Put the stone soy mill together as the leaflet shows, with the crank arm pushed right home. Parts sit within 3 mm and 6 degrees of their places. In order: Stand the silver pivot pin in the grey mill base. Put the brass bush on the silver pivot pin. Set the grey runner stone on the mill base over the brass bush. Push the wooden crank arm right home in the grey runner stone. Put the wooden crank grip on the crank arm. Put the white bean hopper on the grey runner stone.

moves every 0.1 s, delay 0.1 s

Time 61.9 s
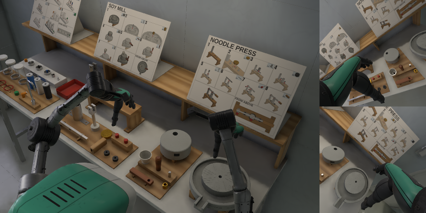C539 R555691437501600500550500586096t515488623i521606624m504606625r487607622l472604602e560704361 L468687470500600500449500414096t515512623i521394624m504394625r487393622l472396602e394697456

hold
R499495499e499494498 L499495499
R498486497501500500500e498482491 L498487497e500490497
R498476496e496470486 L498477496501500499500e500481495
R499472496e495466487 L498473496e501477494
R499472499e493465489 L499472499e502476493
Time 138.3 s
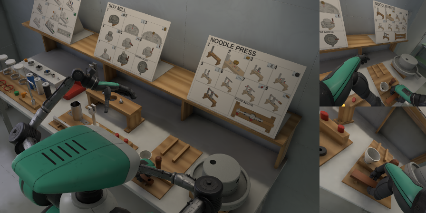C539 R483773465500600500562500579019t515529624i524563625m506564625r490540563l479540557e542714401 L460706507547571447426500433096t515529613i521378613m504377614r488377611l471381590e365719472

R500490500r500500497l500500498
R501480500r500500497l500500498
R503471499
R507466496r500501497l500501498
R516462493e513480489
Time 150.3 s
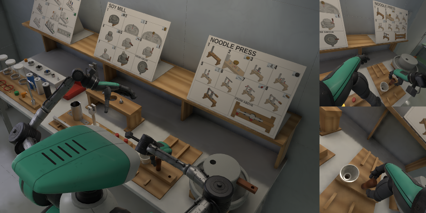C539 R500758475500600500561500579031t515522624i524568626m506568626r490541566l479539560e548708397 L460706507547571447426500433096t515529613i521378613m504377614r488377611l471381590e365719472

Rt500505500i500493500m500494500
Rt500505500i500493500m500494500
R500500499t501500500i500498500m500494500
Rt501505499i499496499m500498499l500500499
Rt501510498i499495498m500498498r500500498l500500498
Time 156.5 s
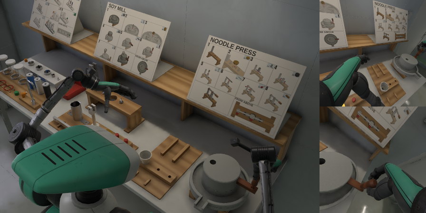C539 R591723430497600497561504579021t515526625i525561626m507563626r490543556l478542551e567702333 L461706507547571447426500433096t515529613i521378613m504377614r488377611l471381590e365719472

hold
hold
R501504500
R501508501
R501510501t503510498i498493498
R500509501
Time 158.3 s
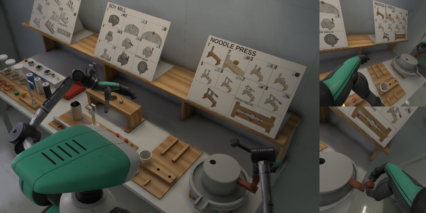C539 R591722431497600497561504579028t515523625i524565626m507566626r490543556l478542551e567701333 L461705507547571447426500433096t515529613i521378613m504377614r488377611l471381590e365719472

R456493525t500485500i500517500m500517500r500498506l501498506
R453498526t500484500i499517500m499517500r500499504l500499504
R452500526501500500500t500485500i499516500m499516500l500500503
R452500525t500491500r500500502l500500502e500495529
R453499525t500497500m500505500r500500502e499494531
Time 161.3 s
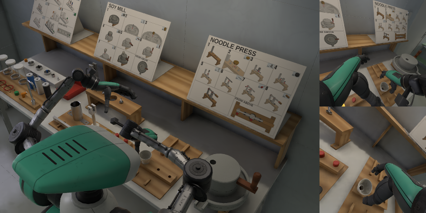C539 R484750487500600500561500579081t515499624i523595626m506594625r490540566l479540559e532701409 L461706507547571447426500433096t515529613i521378613m504377614r488377611l471381590e365719472

R500501500
R501508499
R502516499
R502519499
R501519499
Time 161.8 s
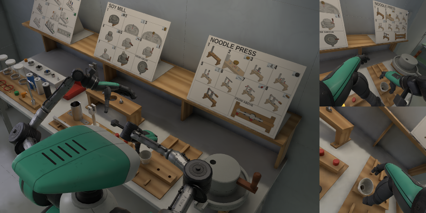C539 R485754487500600500561500579081t515499624i523595626m506594625r490540566l479540559e533703409 L460706507547571447426500433096t515529613i521378613m504377614r488377611l471381590e365719472

R501517499
R501514499
R500508500
R500502500
hold
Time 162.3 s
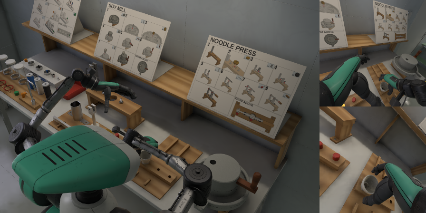C539 R485762487500600500561500579081t515499624i523595626m506594625r490540566l479540559e533707409 L460706507547571447426500433096t515529613i521378613m504377614r488377611l471381590e365719472

hold
Rt500505500i500497500m500495500
hold
Rt500505500i500497500m500495500
Rt500505500i500497500m500495500
Rt500505500i500497500m500495500
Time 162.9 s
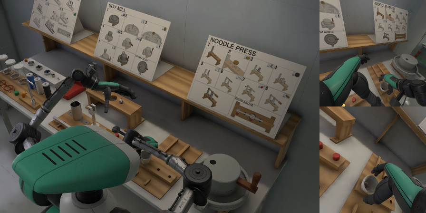C539 R485762487500600500561500579071t515504624i523591626m506589625r490540566l479540559e533707409 L460706507547571447426500433096t515529613i521378613m504377614r488377611l471381590e365719472

Rt500505500i500497500m500495500
Rt500504500i500497500m500495500
Rt500504500i501497500m500495500
Rt500504500i501496500m500495500
Rt500504500i500496500m500495500
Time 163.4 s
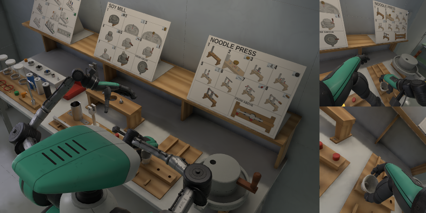C539 R485762487500600500561500579058t515510624i524586626m506581625r490540566l479540559e533707409 L460706507547571447426500433096t515529613i521378613m504377614r488377611l471381590e365719472

Rt500499500i500496500m501500500
Ri500496500
Ri500495500
Ri500495500
R500495500i500495500m499500500
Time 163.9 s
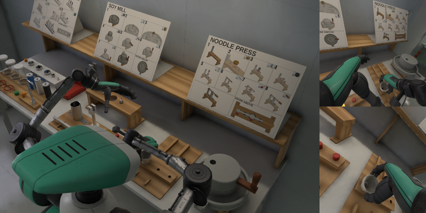C539 R485762487500600500561500579056t515509624i524580626m507581626r490540566l479540559e533707409 L460706507547571447426500433096t515529613i521378613m504377614r488377611l471381590e365719472

R500487500t500505500i500499500m499498500
R500478500t500511499i499498499m499495499r500501498l500500499e500487500
R500471499t501516499i499495499m500493499r500500497l500500497
R500463499t501513499i499493499
R500455499t501514499i499491499m500492498r500500497l501500498
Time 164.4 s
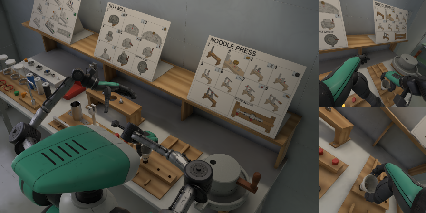C539 R485752487500600500561500579053t515512624i524579625m506579625r491540564l479540557e533703409 L460706507547571447426500433096t515529613i521378613m504377614r488377611l471381590e365719472

R500448500r500500497l501501498
R501446499l501501498e497475499
R507448496m500493499r500500497l500500498e501473495
R517451492i500493499m500494499l500500498
R529460488r499500497l500500498
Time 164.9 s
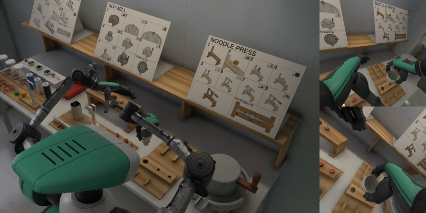C539 R487725486500600500561500579052t515511624i524579625m506578625r491540560l479540554e533691408 L460706507547570447426500433096t515529613i521378613m504377614r488377611l471381590e365719472

R539474483
R546486480r500501498l500501498
R549495478e534502468
R549499478
R549500478r499502499l500501500
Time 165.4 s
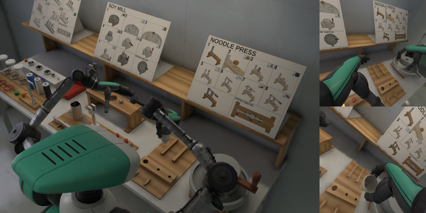C539 R510715477500600500561500579052t515511624i524579625m506578625r490541557l479541551e547688395 L461706507547570447426500433096t515529613i521378613m504377614r488377611l471381590e365719472

R549500479500500500500
R550501479
R550501478e520506463
R549501478e517504463
R548501479e514507465
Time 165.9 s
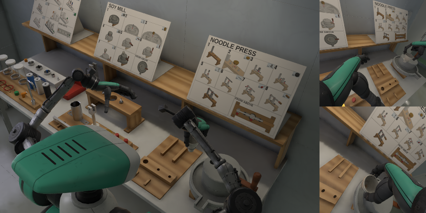C539 R536715465500600500561500579052t515511624i524579625m506578625r490542556l478542551e561692376 L461706507547570447426500433096t515529613i521378613m504377614r488377611l471381590e365719472

R547501479e511507467
R538504483
R523510489
R511511495
hold
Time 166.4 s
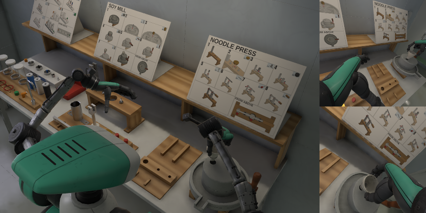C539 R555719457499600500561500579052t515511624i524579625m506578625r490542556l478542551e566696360 L461706507547571447426500433096t515529613i521378613m504377614r488377611l471381590e365719472

hold
hold
hold
R500502500
R501504500
R501506499
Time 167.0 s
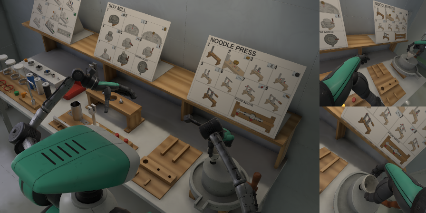C539 R555720457500600500561500579052t515511624i524579625m506578625r490542556l478542551e566697360 L461706507547571447426500433096t515529613i521378613m504377614r488377611l471381590e365719472

R500506499
R499506499
R499505500
R500506500
R500508500
